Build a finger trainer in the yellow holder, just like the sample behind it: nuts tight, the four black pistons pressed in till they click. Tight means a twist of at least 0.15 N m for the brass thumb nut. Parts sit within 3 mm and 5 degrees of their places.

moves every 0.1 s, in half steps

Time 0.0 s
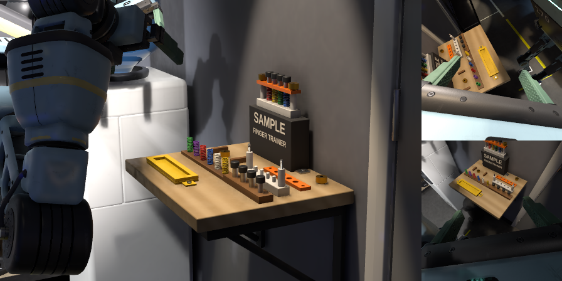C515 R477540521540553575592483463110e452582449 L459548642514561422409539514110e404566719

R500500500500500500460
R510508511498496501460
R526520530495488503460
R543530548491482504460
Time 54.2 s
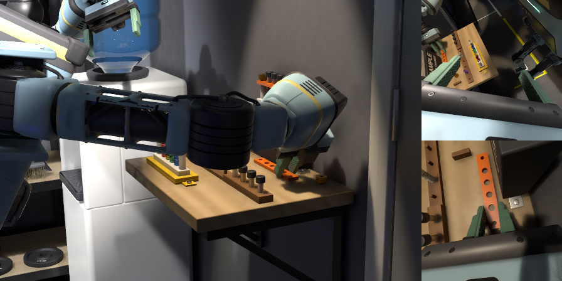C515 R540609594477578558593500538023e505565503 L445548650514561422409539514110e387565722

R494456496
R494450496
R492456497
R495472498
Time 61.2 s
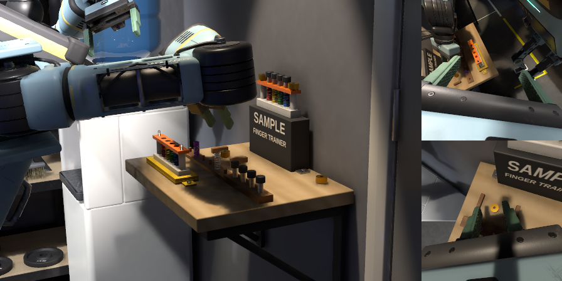C515 R509593631538577551580500440038e508547528 L445548650514561422409539514110e387565722

R518540524500516500500
R510546515
R503540507
R501520502
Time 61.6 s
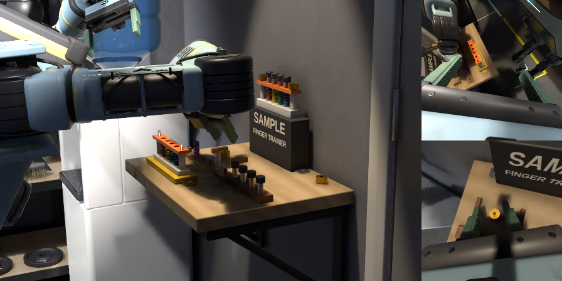C515 R511601634540578549577500436038e507552534 L445548650514561422409539514110e387565722

R500506500
hold
hold
hold
R500518500
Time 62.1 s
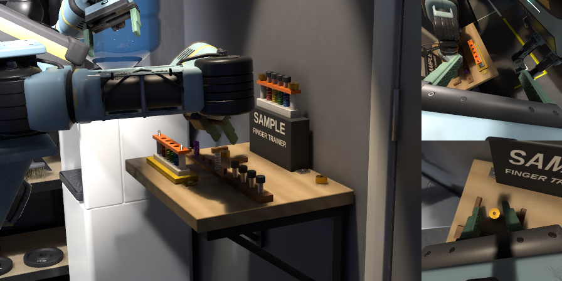C515 R511602634540577549577500437038e507553534 L445548650514561422409539514110e387565722

R503536501
R503538501
R500526500
R497514499
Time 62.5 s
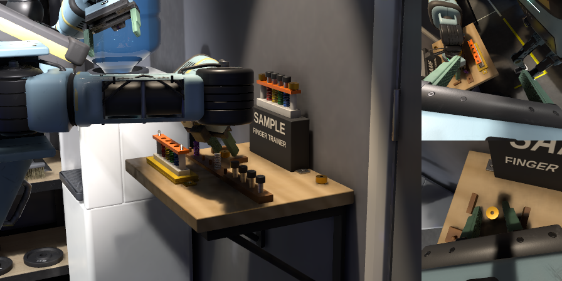C515 R511609634540578549577500437038e507557534 L445548650514561422409539514110e387565722

hold
hold
R500500500500500500462
hold
hold
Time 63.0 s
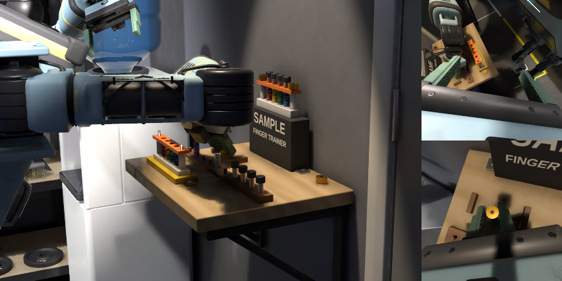C515 R511609634540577549577500437022e507557534 L445548650514561422409539514110e387565722

hold
R500494500e500490500
R500474500e500476500
R493450499
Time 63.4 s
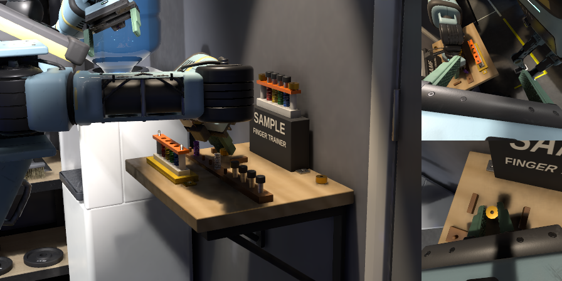C515 R511606634540577549577500437021e507555534 L445548650514561422409539514110e387565722

R465444492500494500500
R437448488500488500500
R419458484500486500500e497468499
R412466483498484501500
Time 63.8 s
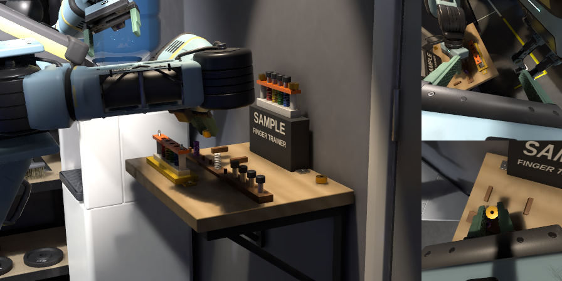C515 R499595632537577552582500442021e507548533 L445548650514561422409539514110e387565722

R409470482498484501500
R413472485498486501500
R429476487500488500500
R451484490500490500500e497482508
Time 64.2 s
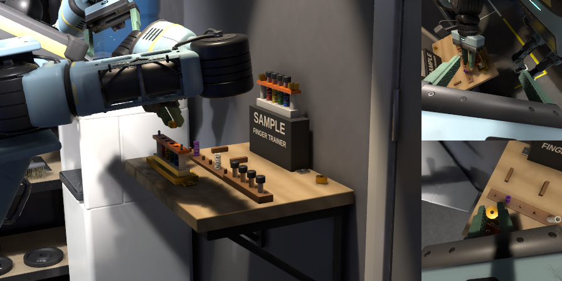C515 R481589629531578555587499451021e506544535 L445548650514561422409539514110e386565722

R473492495
R490496498
R498498501
hold
hold
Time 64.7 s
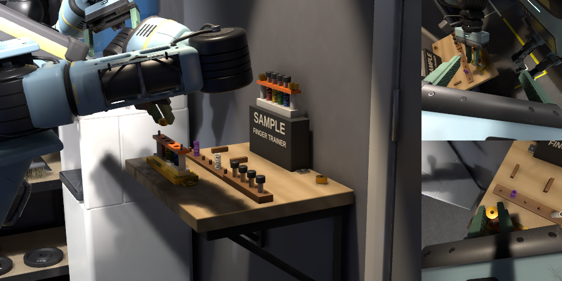C515 R477588628530578555588499453021e506543536 L445548650514561422409539514110e387565722

R494502487
R487502477
R489502481
R493504490
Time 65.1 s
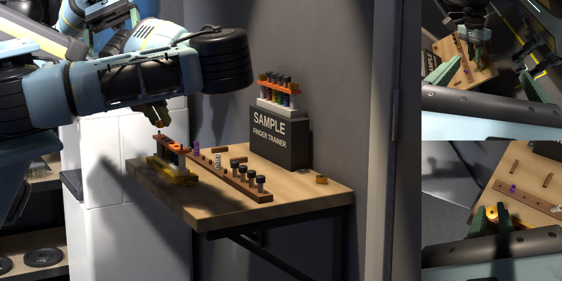C515 R475588625530578556588499453021e506543535 L445548650514561422409539514110e387565722

R497508495
R499508498
R500508500
R500508500
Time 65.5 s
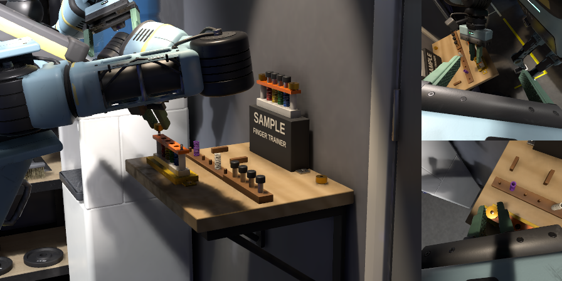C515 R475590624530578555588499453021e507544535 L445548650514561422409539514110e387565722

R500506500
hold
hold
hold
R500504500
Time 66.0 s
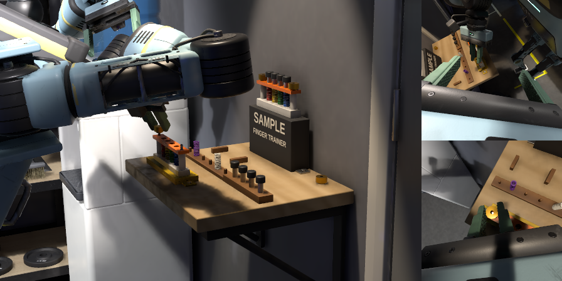C515 R475591624530578555588499453021e507544535 L445548650514561422409539514110e387565722

R500506500500500500510
hold
R500502500
hold
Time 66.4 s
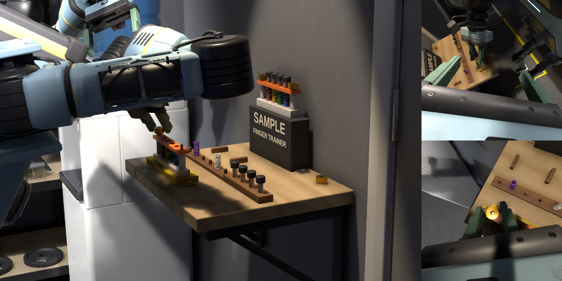C515 R475592624530578555588499453031e507545535 L445548650514561422409539514110e387565722

R500502500498500501500
R499502498488500508500
R499502498476500514500
R499504498468500517500
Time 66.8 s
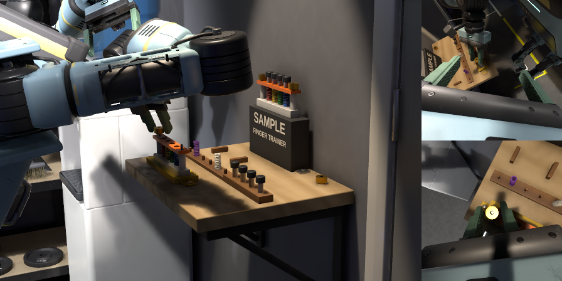C515 R475592624524586545588500453031e506544536 L445548650514561422409539514110e387565722

R498504496468500517500e491476527
R498502496468500517500
R498502496468498516500
R498502496468498516500
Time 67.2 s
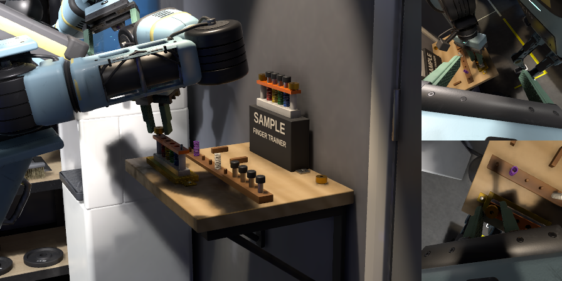C515 R474593623512597523589501454031e504540542 L445548650514561422409539514110e387565722

R496500497468500516500
R498500496468500516500
R498500496471494514500
R498500496482458509500
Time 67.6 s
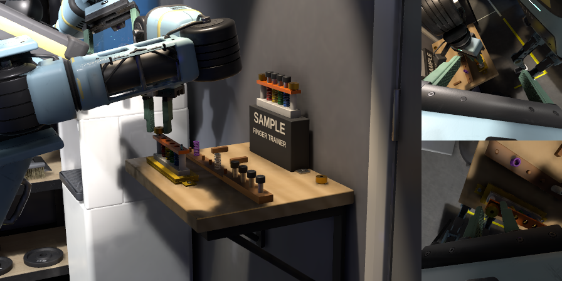C515 R474593623500600502591501459031e502540550 L445548650514561422409539514110e387565722

R499500498495420503500
R500500500500404500500
R500500500502402499500
R501500502502400499500
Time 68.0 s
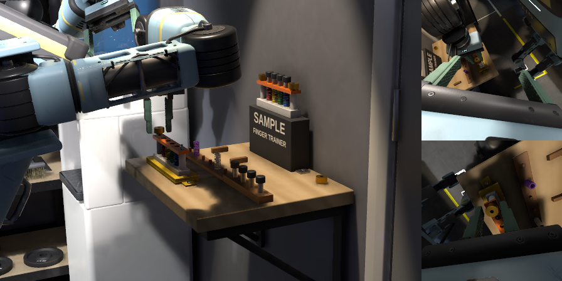C515 R474593622500600501596500528031e502543551 L445548650514561422409539514110e387565722

R500500500500400500500
R500500500500400500500
R500500500500400500500e500502500
R500500500500400500500
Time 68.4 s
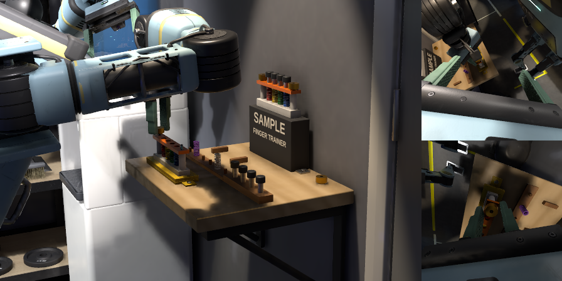C515 R474593622500600500550499586031e502545552 L445548650514561422409539514110e386565722

R500500500500402500500
R500502500501402502500
R500500500501400502500
R500500500500400500500
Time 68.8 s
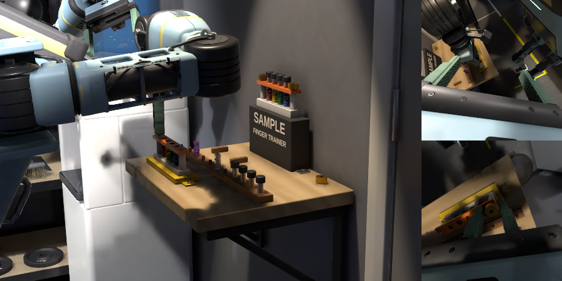C515 R474593622500600501478499598031e503547552 L445548650514561422409539514110e386564722

R500500500502400499500
R500500500500400500500
R500500500500402500500
R501500502500402500500
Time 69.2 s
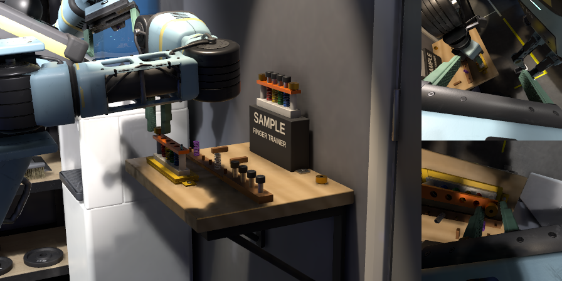C515 R474593622500600501418499557031e503549552 L445548650514561422409539514110e386564722

R500500500500400500500
R500500500500402500500
R500500500500410500500
R500500500500442500500
